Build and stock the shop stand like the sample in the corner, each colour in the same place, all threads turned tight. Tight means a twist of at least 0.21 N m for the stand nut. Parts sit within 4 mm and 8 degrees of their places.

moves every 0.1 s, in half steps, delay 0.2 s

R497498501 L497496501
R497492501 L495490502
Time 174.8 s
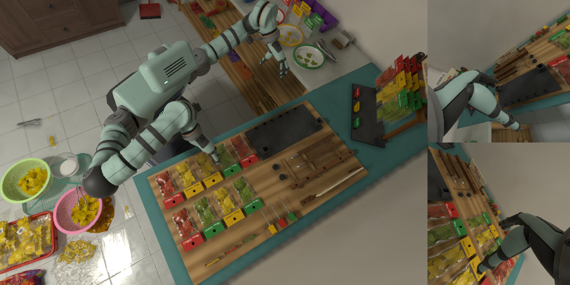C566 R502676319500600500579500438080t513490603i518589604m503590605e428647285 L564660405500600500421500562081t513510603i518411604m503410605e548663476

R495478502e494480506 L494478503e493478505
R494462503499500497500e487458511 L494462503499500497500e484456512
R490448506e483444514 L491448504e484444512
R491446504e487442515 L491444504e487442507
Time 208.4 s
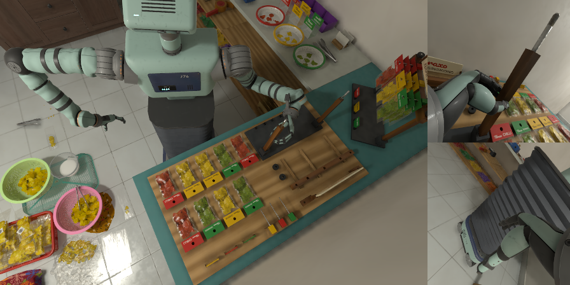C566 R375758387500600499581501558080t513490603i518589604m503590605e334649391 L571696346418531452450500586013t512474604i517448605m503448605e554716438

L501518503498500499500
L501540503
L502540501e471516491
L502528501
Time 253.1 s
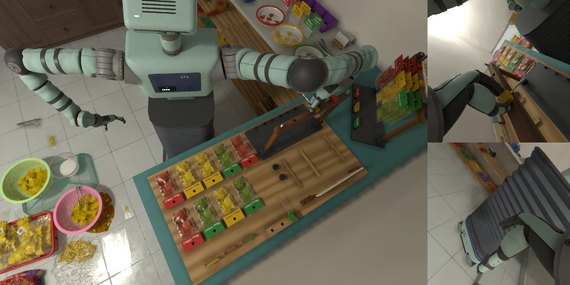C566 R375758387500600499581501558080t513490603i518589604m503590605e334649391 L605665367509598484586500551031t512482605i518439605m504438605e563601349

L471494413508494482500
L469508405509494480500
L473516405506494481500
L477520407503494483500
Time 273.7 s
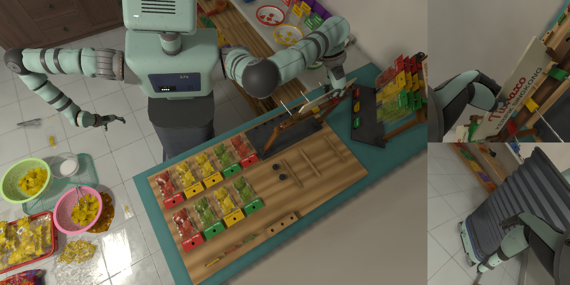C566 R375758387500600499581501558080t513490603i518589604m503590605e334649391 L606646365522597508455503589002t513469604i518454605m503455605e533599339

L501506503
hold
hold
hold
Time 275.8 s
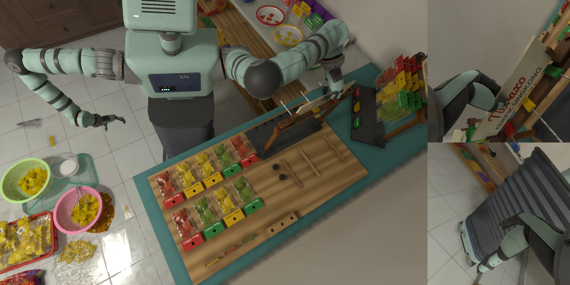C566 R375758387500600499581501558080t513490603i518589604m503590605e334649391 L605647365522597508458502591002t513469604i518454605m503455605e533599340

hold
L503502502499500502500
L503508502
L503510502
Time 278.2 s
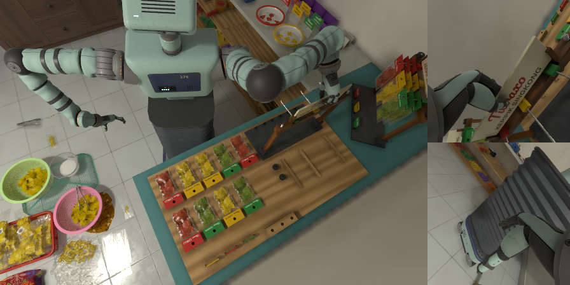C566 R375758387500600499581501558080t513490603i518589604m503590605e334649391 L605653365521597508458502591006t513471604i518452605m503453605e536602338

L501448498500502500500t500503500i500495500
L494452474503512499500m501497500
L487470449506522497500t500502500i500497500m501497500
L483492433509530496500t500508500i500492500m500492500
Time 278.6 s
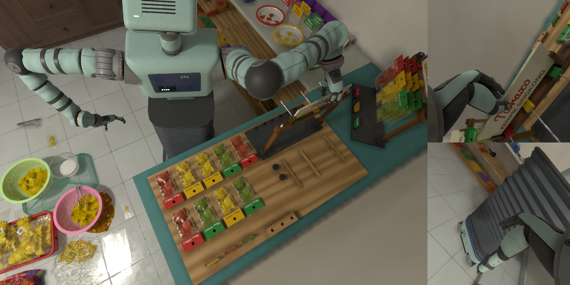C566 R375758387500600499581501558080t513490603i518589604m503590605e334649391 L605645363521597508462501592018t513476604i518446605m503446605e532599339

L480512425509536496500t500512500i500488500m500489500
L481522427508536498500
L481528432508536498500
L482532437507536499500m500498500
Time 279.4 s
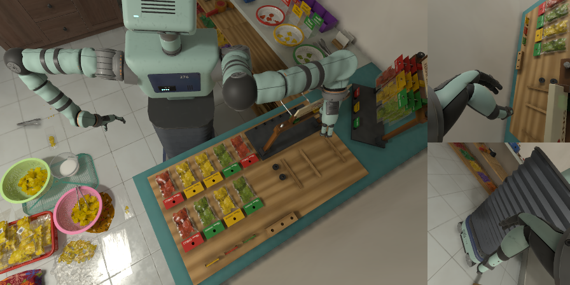C566 R375758387500600499581501558080t513490603i518589604m503590605e334649391 L597655332530595508514487598042t513488604i518433605m503434605e521608333

L492544461507536504500
L495544465505536503500
L493546471507536504500
L493546475507536504500
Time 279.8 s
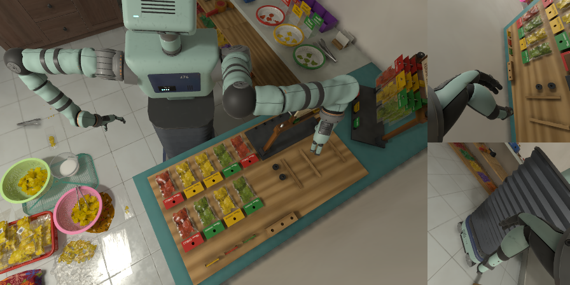C566 R375758387500600499581501558080t513490603i518589604m503590605e334649391 L594664324530595506538482591042t513488604i518433605m503434605e523613331

L494548483506536506500
L491552491506536506500
L493554496505536507500
L492556502505536507500
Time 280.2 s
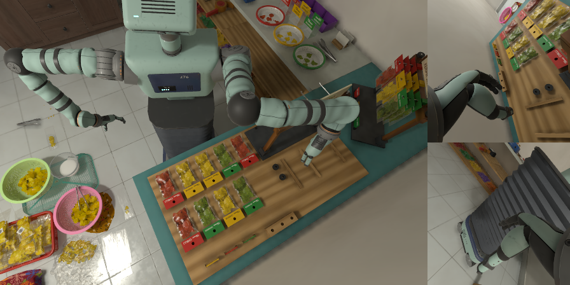C566 R375758387500600499581501558080t513490603i518589604m503590605e334649391 L592675318528596504562479576042t513488604i518433605m503434605e527619328

L491556509505536507500
L491558511505536507500
L492560514504536509500
L491560516503534511500
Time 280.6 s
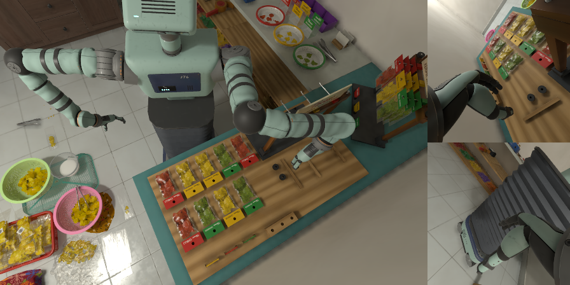C566 R375758387500600499581501558080t513490603i518589604m503590605e334649391 L590690319522597500583481552042t513488604i518433605m503434605e532627325

L490562517505534512500
L491564520505534512500
L490566522504534514500
L488566521503534515500
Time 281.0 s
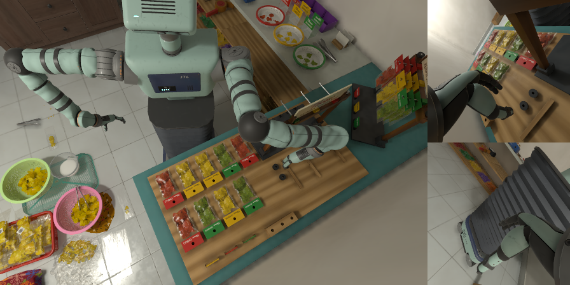C566 R375758387500600499581501558080t513490603i518589604m503590605e334649391 L587703321515599499594486530042t513488604i518433605m503434605e537637324

L488564521503532515500
L490554517502524513500
L493538512501516510500
L496518507502510505500
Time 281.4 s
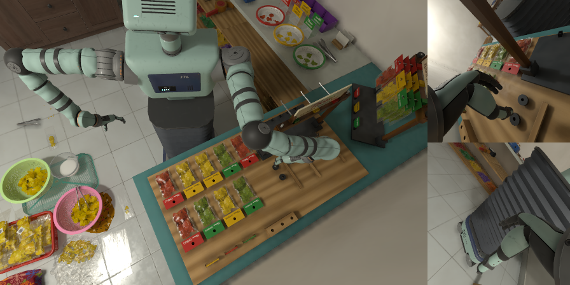C566 R375758387500600499581501558080t513490603i518589604m503590605e334649391 L584717326503600499600497505042t513488604i518433605m503434605e541648323

hold
hold
hold
hold
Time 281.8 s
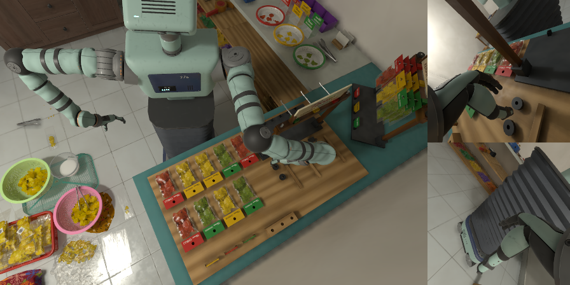C566 R375758387500600499581501558080t513490603i518589604m503590605e334649391 L583721327499600500600501499042t513488604i518433605m503434605e541650324

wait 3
L502516501e503508502
L502538501e505524503
L503546504498500499500e505534503
L503546504t500496500i500502500m500503500
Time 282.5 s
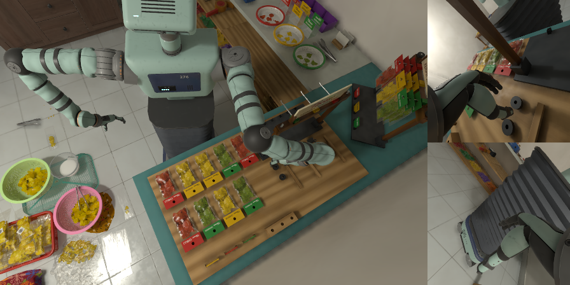C566 R375758387500600499581501558080t513490603i518589604m503590605e334649391 L584726326500600500600500500042t513488604i518433605m503434605e542653324

L501538503i500505500m500504500
L499526502t500497500i500501500m500501500
L501512503t500493499i500504500m500501500
L502502501t500496500i500503500m500504500
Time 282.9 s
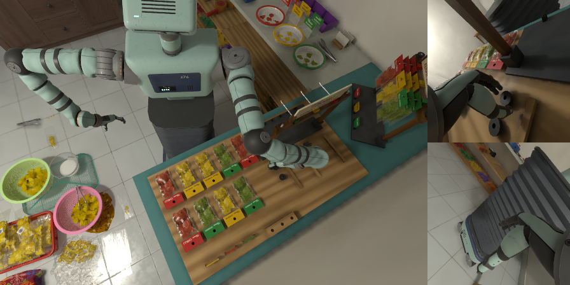C566 R375758387500600499581501558080t513490603i518589604m503590605e334649391 L584734327500600500600500499036t513485604i518436605m503437605e543659325

Lt500496500i500504500
Lt500497500i500504500m500505500
L501498503t500497500i500504500m500505500
Lt500497500i500504500m500505500
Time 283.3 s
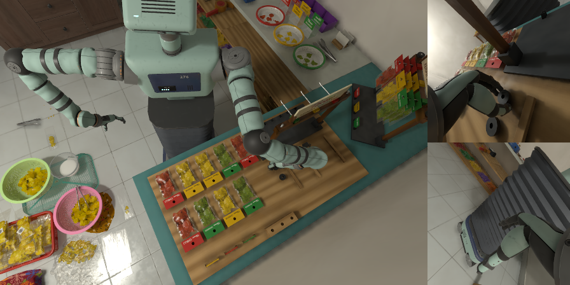C566 R375758387500600499581501558080t513490603i518589604m503590605e334649391 L584735326500600499600500500027t513480604i518440605m503441605e543660325

Lt500502500i500499500m500505500
Lm500505500
L501494503m500505500
L501476503t500497500i500502500m500500499
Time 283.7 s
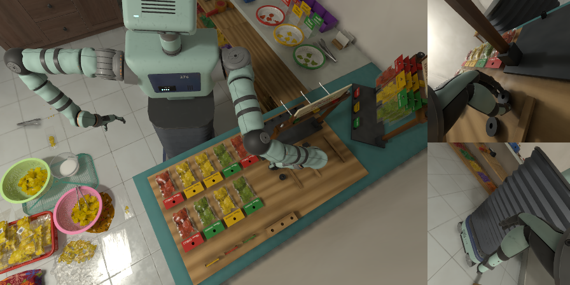C566 R375758387500600499581501558080t513490603i518589604m503590605e334649391 L584735327500600499600500500025t513481604i518440605m503447605e543660325

L502456501501498498500t500493499i500505499m500500499
L507432499502494497500t500494499i500504499
L513414501502490497500t500495499i500503500
L524414502503478495500t500498501i500502501m500503501
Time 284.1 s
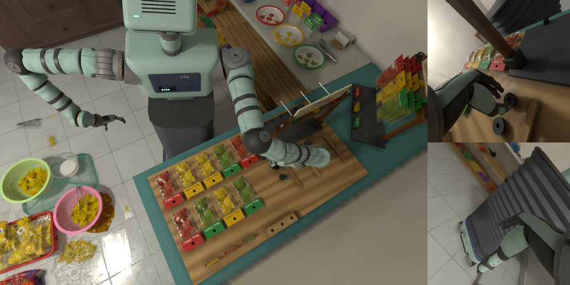C566 R375758387500600499581501558080t513490603i518589604m503590605e334649391 L584726326501600500600499502019t513477604i518444604m503447604e542653324

L535422503505470491500t500498501
L542428503504466489500t500498501i500504501m500504501
L542428503504464489500t500496500i500505500m500505500
L538430505505466491500t500495500i500506500m500505500
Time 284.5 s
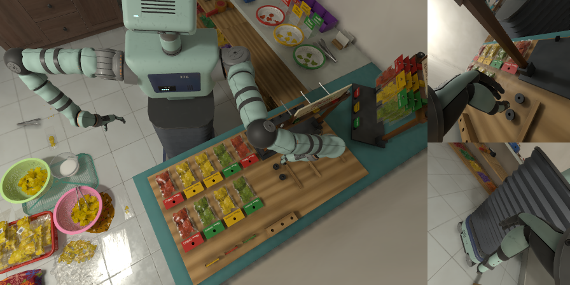C566 R375758387500600499581501558080t513490603i518589604m503590605e334649391 L591708327508600504597492522014t513474604i518446606m503450605e544640325

L539434508504466493500t500495500i500507500m500506500
L541438509501464494500t500496500i500506500m500505500
L540440511501464494500t500495500i500507500
L538444514500464496500t500495500
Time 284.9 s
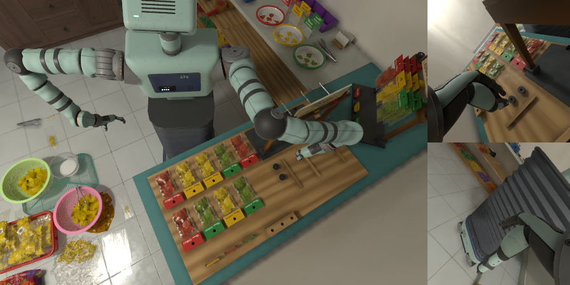C566 R375758387500600499581501558080t513490603i518589604m503590605e334649391 L601692328512599510585485550000t513469605i518454606m503457606e548630328

L539448517498464495500t500495500
L539452520498464495500t500497499i499504499m500501499
L538454522499464497500t500493497i499507497m500502498
L537456523499464497500t500495498i499505498m500502499
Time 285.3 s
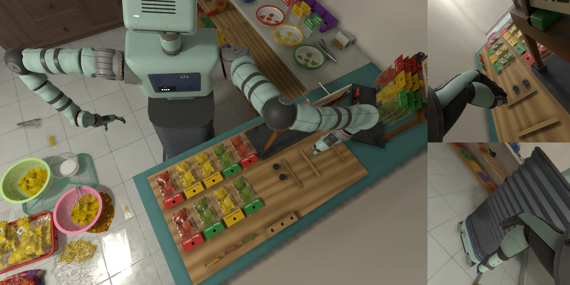C566 R375758387500600499581501558080t513490603i518589604m503590605e334649391 L609682331513598512570482569000t513465605i518457606m503458605e552622331

L537458528497464496500t500496499m500501500
L536460529497464496500
L535464531497464498500
L536466534497464498500
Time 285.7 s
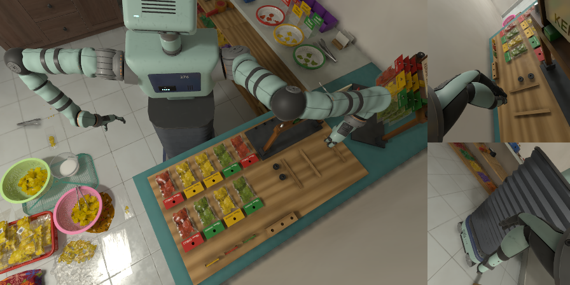C566 R375758387500600499581501558080t513490603i518589604m503590605e334649391 L617673337511598514547482586000t512465605i518458605m503459605e557616336

L535466536497464498500
L534468537497464498500
L533470539495464497500
L533472539495464497500t501497498i500503499
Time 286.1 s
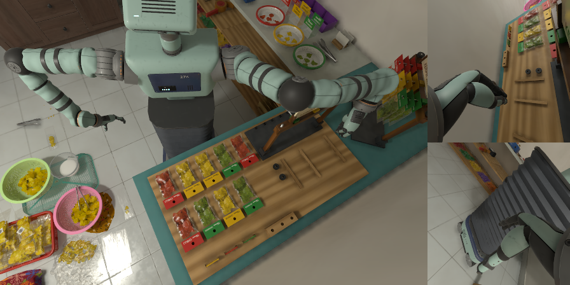C566 R375758387500600499581501558080t513490603i518589604m503590605e334649391 L624666344508599514521484596000t512465605i518458605m503459605e561612340

L530474540497464498500
L530476540497464498500
L529476542497464498500
L529478542495464497500
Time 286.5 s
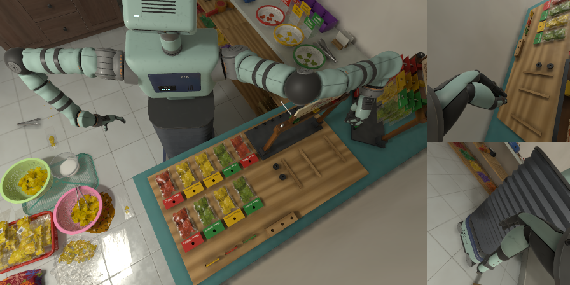C566 R375758387500600499581501558080t513490603i518589604m503590605e334649391 L632660354505599513490488599000t512466604i518458605m503459605e565610344

L528480543495464497500
L526482544496464500500
L523484545496464500500
L521486544495464497500
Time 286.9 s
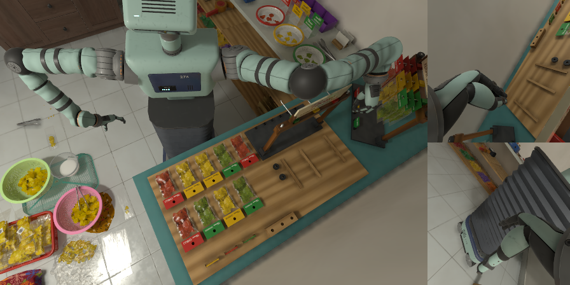C566 R375758387500600499581501558080t513490603i518589604m503590605e334649391 L638657362503599510466491594000t512466604i518458605m503459605e568608347

L520488546495464497500
L516492546496464500500
L512494548496464500500e507498508
L508500548494464499500
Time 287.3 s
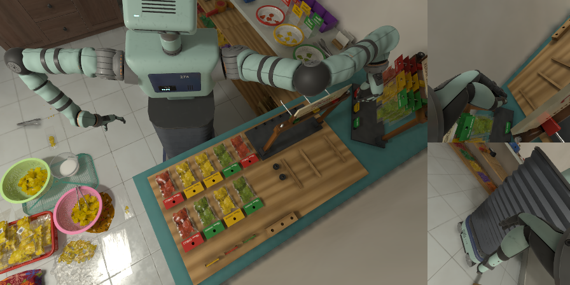C566 R375758387500600499581501558080t513490603i518589604m503590605e334649391 L642655373501600506439496579000t512466604i518458605m503459605e570609349

L503502548494464499500
L497506546496464500500
L496510544496466500500
L497508535496472500500
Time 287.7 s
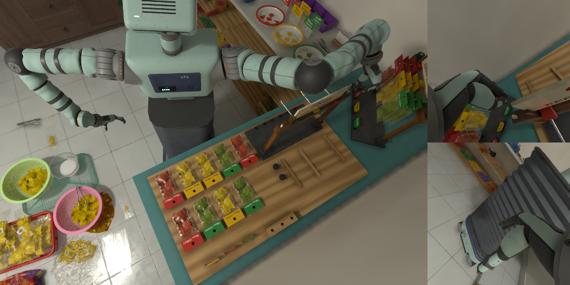C566 R375758387500600499581501558080t513490603i518589604m503590605e334649391 L642656382501600502421499562000t512466604i518458605m503459605e572609350

L495504525497482501500
L497502514500490500500
hold
Lt501496500
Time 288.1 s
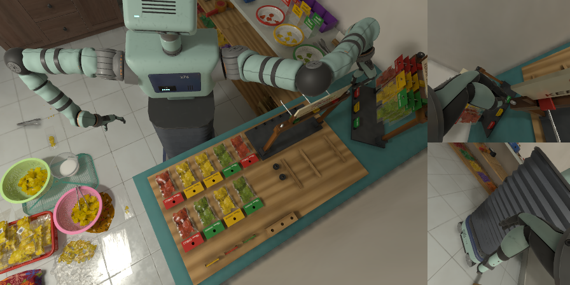C566 R375758387500600499581501558080t513490603i518589604m503590605e334649391 L642657387501600500413500549000t512466604i518458605m503459605e572610350

hold
Lt501496499
hold
L502494501500502500500
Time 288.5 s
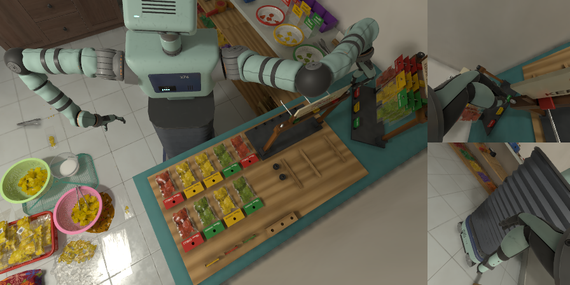C566 R375758387500600499581501558080t513490603i518589604m503590605e334649391 L642658387501600501413500549000t513465604i518458605m503459605e572610350

L503484495500506500500
L504474484501512498500t500497499
L506480469504524497500t500503500i500496501m500494501
L507492456506532497500t500515501i501482502m499481502
L504498447506536494500t500521500i500480500m500479500
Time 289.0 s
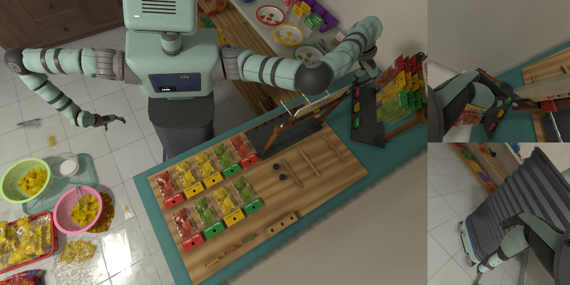C566 R375758387500600499581501558080t513490603i518589604m503590605e334649391 L643654383502600502418500557000t512466604i518457606m503458605e571609350

L498500446505536496500t500519500i500481499m500485499
L492502449505536496500m501489499
L485504448506536497500
L482506451506536497500
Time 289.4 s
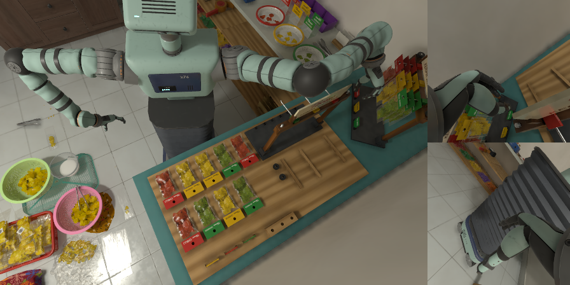C566 R375758387500600499581501558080t513490603i518589604m503590605e334649391 L643654372505600506434499575034t512485605i518437606m503439605e569609348

L477508451505536498500m500498500
L476510452505536498500
L474510453505536498500
L470512456504536500500
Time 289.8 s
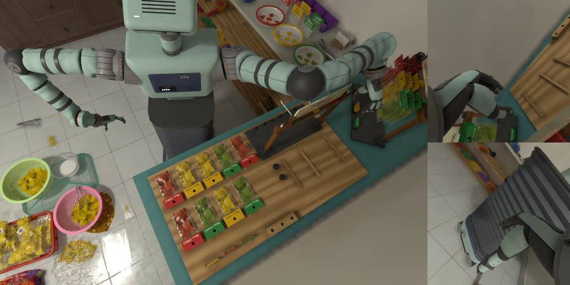C566 R375758387500600499581501558080t513490603i518589604m503590605e334649391 L639656361510599509457496590041t512488604i518434606m504434605e564610344

L469516457504536500500
L469518457504536500500
L468518459504536500500
L465520460506536501500
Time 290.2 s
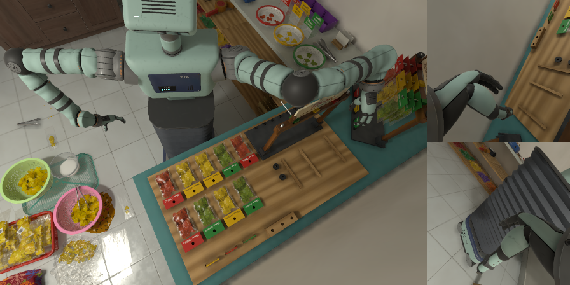C566 R375758387500600499581501558080t513490603i518589604m503590605e334649391 L632660350513599510484492598042t512488604i518434606m504433605e560611340

L466522463506536501500
L467522465506536501500
L464524466505536503500
L465526469503536502500
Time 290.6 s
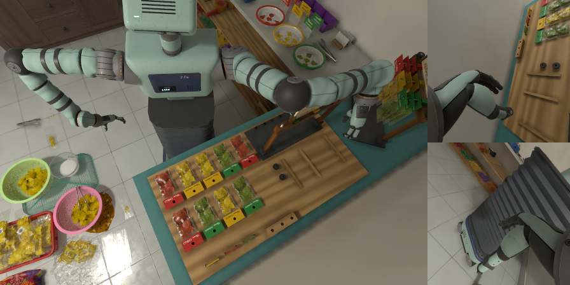C566 R375758387500600499581501558080t513490603i518589604m503590605e334649391 L625665341516598511512487598042t512488604i518434606m504433605e556613337

L466528472503536502500
L465532473505536503500
L464532475505536503500
L464534478504536505500
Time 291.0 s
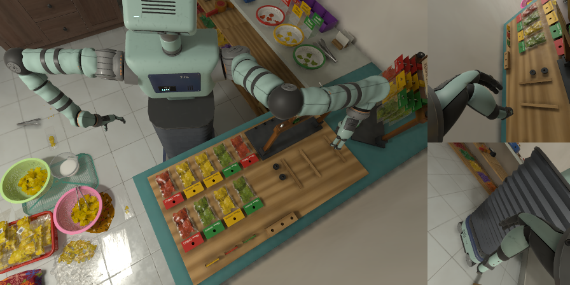C566 R375758387500600499581501558080t513490603i518589604m503590605e334649391 L616673333518598510542484589042t512488604i518434606m504433605e552617333

L464536482504536505500
L465538485503536504500
L464542487502536505500
L465544489503536506500
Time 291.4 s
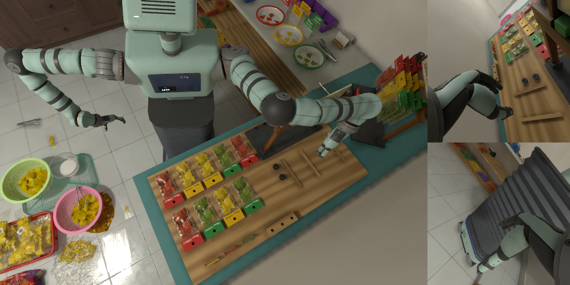C566 R375758387500600499581501558080t513490603i518589604m503590605e334649391 L608681328518598508565482574042t512488604i518434606m504433605e548622330

L465544492502536505500
L466548495501536507500
L467552498502536508500
L467554502501536507500
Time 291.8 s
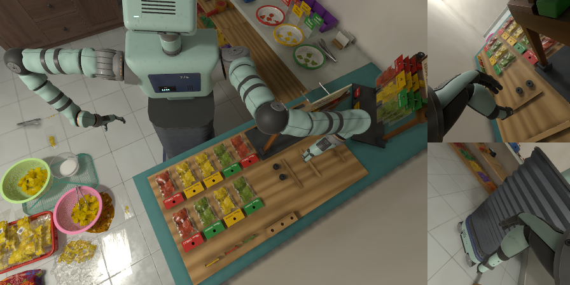C566 R375758387500600499581501558080t513490603i518589604m503590605e334649391 L600691326515599505582484555042t512488604i518434606m504433605e545629327

L468554505500536509500
L468558505500536509500
L468560507499534511500
L468562507500534512500
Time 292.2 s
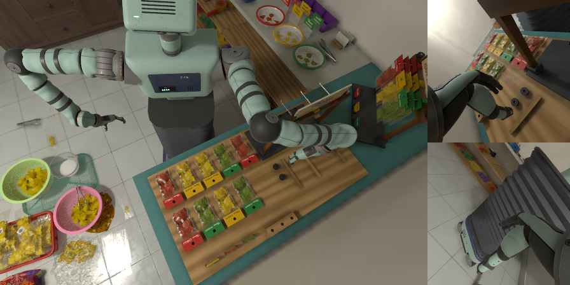C566 R375758387500600499581501558080t513490603i518589604m503590605e334649391 L593703325510599502595490530042t512488604i518434606m504433605e543639325

L470560508500532512500
L477548508499526511500
L484532507499518506500
L490516506498510503500
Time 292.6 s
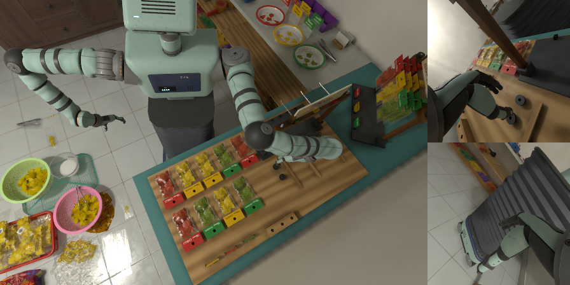C566 R375758387500600499581501558080t513490603i518589604m503590605e334649391 L586717327502600501600498505042t512488604i518434606m504433605e542649324

L498504503
hold
hold
L502518501501498498500
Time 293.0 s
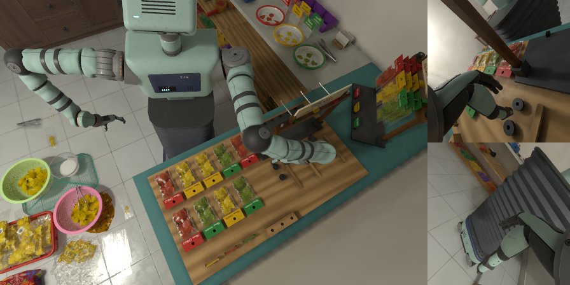C566 R375758387500600499581501558080t513490603i518589604m503590605e334649391 L584721327500600499600500499042t512488604i518434606m504433605e541651324

L503538502
L503548502
L504548500t500497500i500503500m500503500
L502540501i499502500m500501500
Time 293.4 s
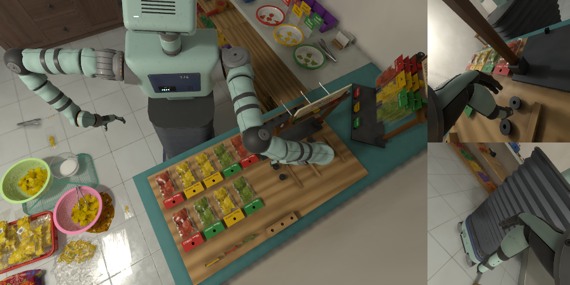C566 R375758387500600499581501558080t513490603i518589604m503590605e334649391 L584727327500600500600500499042t512488604i518434606m504433605e542657324

L501528503t501493499i499505499m500502499
L501512503t500496500i500505500m500504500
Lt500496500i500505500m500505500
Lt500497500i500504500
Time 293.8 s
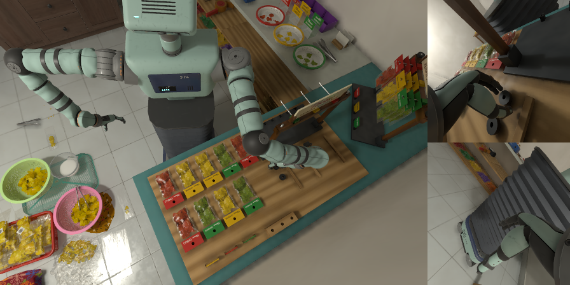C566 R375758387500600499581501558080t513490603i518589604m503590605e334649391 L584735327500600500600500499033t513483604i517439605m504436605e543662325

L501498503500498500500t500497500i500505500m500505500
Lt500497500i500505500m500505500
Lt500501500i500501500m500505500
Li500499500m500505500
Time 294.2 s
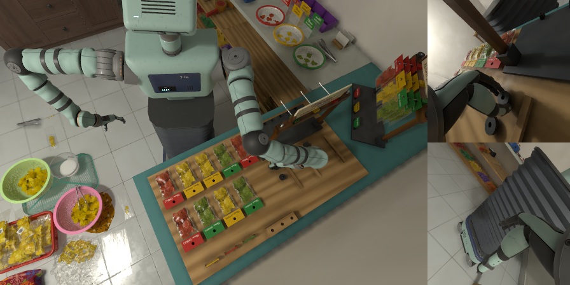C566 R375758387500600499581501558080t513490603i518589604m503590605e334649391 L584735327500600500600500500026t513481604i518443605m504441605e543662325

Lm500505500
Lm500505500
L500490500i500501500m500501500
L500480500t500494499i500504499m500500499
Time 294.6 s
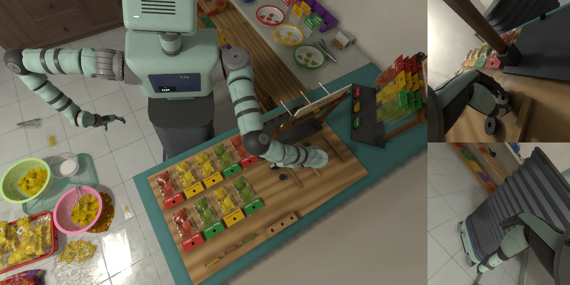C566 R375758387500600499581501558080t513490603i518589604m503590605e334649391 L584735327500600500600500500025t513482604i518442606m504447606e543662325

L501472503
L501468503i500504499m500502499
L502478501t500494499e501480498
Lt501493499i500505499m500503499
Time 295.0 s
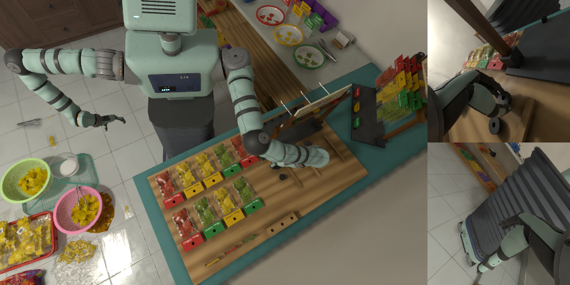C566 R375758387500600499581501558080t513490603i518589604m503590605e334649391 L584731327500600500600500500023t513481604i518444605m504446605e542658324

hold
Lt501493499
hold
hold
